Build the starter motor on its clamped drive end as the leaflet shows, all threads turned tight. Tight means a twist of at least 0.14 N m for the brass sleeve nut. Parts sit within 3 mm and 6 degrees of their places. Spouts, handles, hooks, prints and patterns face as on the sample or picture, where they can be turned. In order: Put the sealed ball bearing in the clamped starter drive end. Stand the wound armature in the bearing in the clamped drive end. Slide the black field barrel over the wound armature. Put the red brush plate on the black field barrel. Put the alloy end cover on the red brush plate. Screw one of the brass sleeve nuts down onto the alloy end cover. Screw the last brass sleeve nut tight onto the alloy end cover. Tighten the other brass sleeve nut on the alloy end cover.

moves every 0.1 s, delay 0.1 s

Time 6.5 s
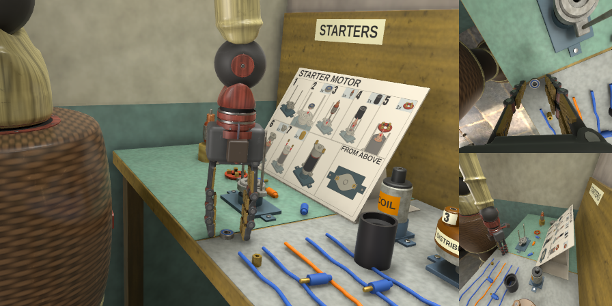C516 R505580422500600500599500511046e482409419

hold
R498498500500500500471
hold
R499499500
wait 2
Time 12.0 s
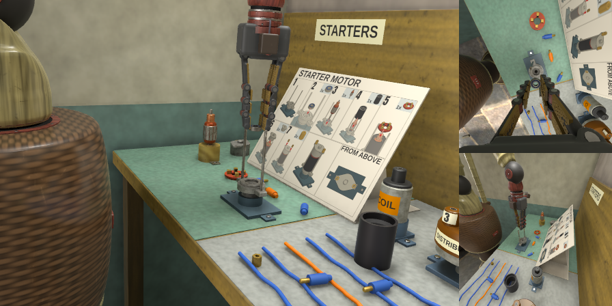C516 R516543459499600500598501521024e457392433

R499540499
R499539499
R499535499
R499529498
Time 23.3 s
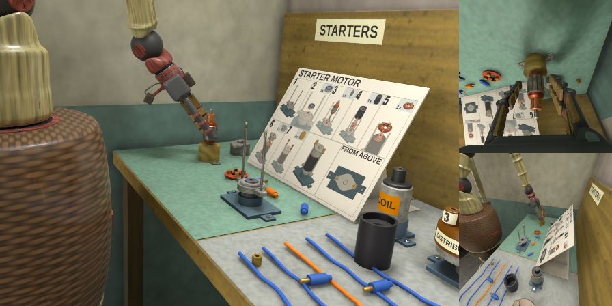C516 R490564539561579508487500599065e434416487

hold
R500499498500500500500
R500499498
hold
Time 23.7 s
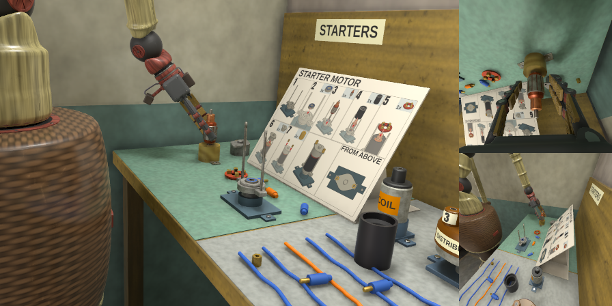C516 R490565539561579508487500599063e434416487

hold
hold
hold
hold
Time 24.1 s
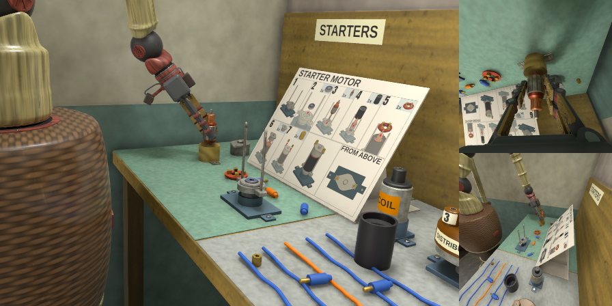C516 R490564539561579508487500599038e434416487

hold
hold
hold
hold
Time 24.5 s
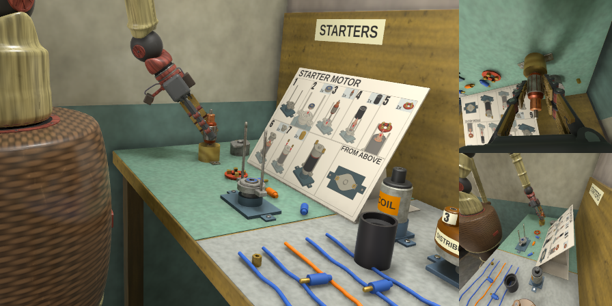C516 R490564539561579508487500599037e434416487

R500498498500500500490
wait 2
R499495499
R499491499
R500483499
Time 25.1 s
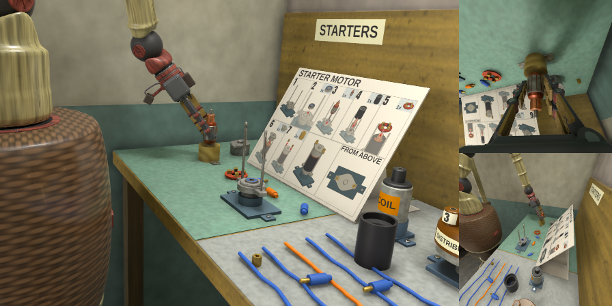C516 R489563539561579508487500599037e433416487

R500474499
R499465499
R499461499
R499463499
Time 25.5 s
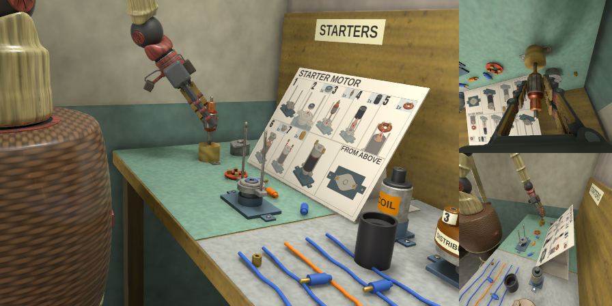C516 R489550539561579508486500599037e431408480

R500470499
R500479500
R500488500
R500493499
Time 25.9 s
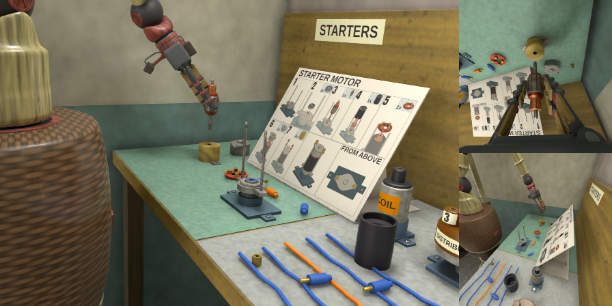C516 R490543539561579508487500599037e430403475

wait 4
R499497499
hold
R499496498
R500494497
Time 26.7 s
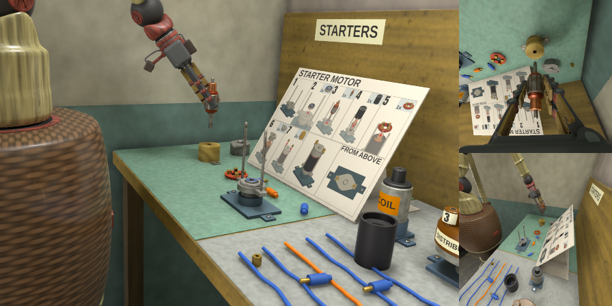C516 R490543539561579508487500599037e430402475

R501491494501501499500
R502489490500503500500
R504486482500506500500
R507482476500509500500
